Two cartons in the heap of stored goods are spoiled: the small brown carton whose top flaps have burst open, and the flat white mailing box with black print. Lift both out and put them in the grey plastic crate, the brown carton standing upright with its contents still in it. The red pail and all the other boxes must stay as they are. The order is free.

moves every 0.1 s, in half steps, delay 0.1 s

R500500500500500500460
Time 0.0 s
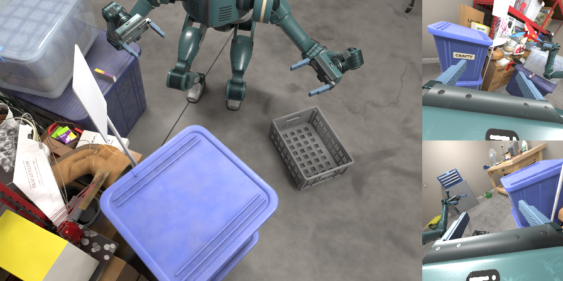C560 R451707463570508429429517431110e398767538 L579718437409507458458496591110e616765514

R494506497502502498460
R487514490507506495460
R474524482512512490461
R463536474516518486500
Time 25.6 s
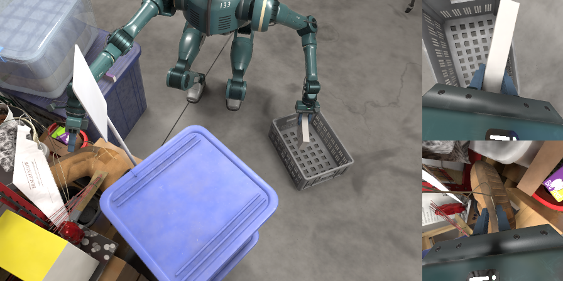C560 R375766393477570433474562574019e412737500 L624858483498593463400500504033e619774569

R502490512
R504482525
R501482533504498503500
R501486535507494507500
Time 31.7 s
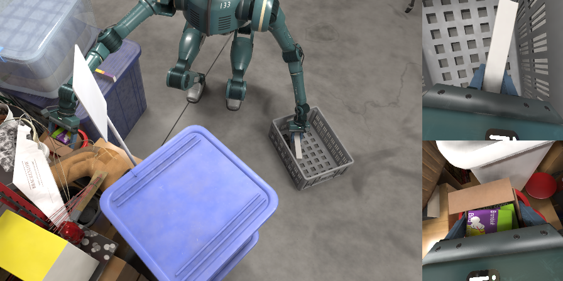C560 R350794416469576444413500549099e395750516 L624903481500592461400500501033e603795545

hold
L502504500
hold
hold
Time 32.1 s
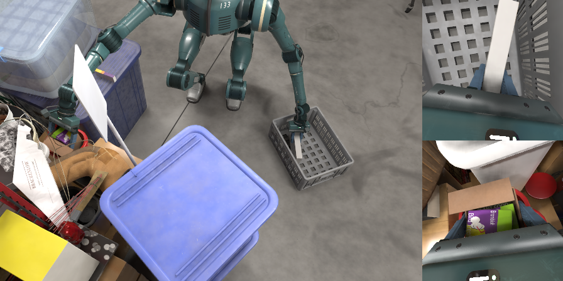C560 R350794416469576444413500549099e395750516 L624904482500592461400500501033e603795545

hold
L502506500
L502510500
L500512502
L500512500
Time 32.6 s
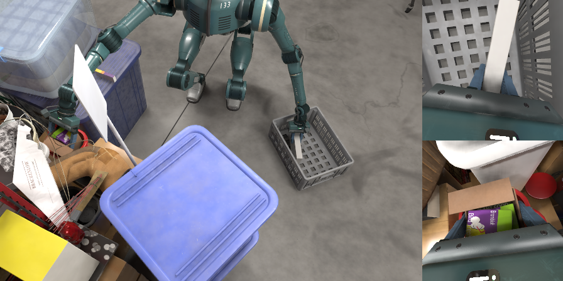C560 R350794416469576444413500549099e395750516 L624905482500592461400500501033e602795544

L502512500
L502512500
L500500502
hold
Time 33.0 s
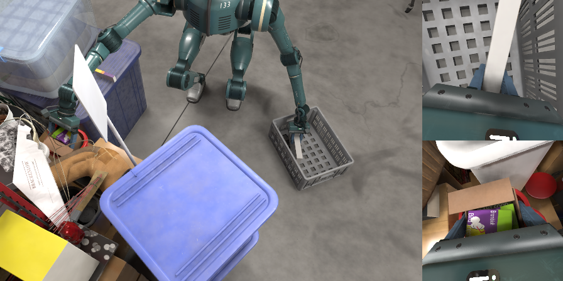C560 R350794416469577444413500549099e395750516 L624907481499592461400499501033e601796541

R500500500
hold
hold
hold
R500500500500500500497 L502498500500500500517
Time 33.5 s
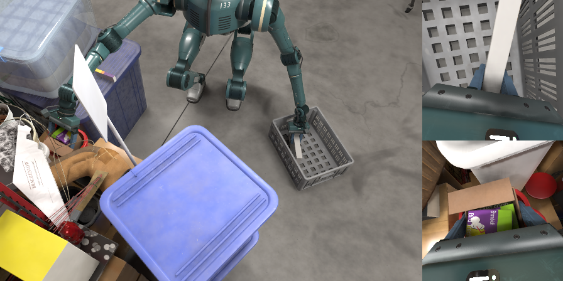C560 R350794416469576444413500549099e395750516 L624907482500592462400500501033e601796542

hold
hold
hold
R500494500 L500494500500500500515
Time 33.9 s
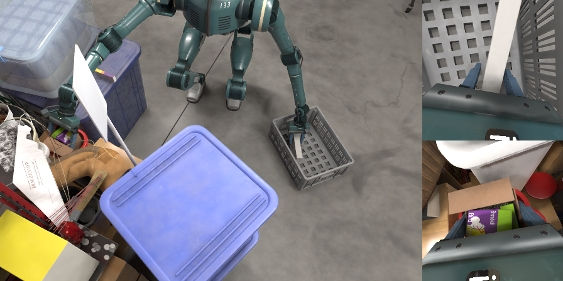C560 R350794416469576444413500549099e395750516 L624906482500592462400500501050e601796542

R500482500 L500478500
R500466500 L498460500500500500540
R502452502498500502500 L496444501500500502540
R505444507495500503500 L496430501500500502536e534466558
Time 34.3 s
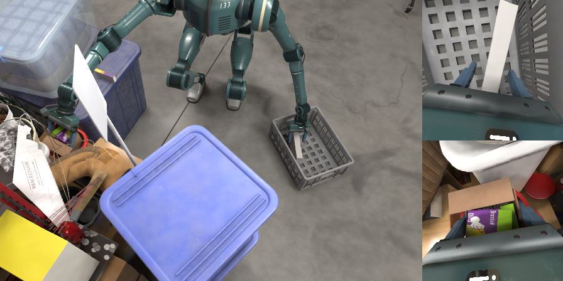C560 R350791416469577444413500549099e395749517 L624901482500592462400501501073e605793547

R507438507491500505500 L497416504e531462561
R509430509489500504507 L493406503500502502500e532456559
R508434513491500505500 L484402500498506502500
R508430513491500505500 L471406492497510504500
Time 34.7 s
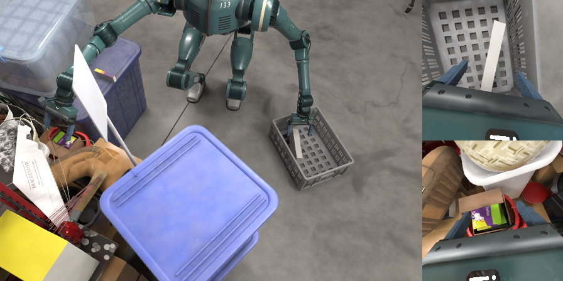C560 R351778418466572440413500549101e389747522 L624883482500592462400500501109e613785560

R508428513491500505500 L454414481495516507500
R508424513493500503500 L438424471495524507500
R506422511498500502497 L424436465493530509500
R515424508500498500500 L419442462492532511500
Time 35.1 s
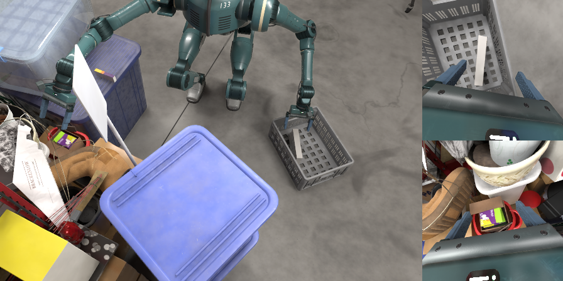C560 R353762420464567435413500549098e385744527 L614864479492591460401497514109e619776566

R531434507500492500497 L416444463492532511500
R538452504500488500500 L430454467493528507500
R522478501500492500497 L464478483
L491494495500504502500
